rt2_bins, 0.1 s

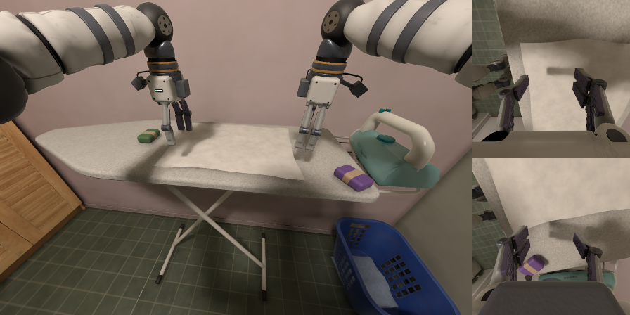R 547 -152 958, 4 3 -100, 96 -27 3, 80. L 544 197 955, 0 0 -100, 100 -5 0, 80. Camera 153 6 1153, 82 6 -58, 7 -100 0

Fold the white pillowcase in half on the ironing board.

0 128 137 118 126 128 137 84 132 130 119 128 128 128 85
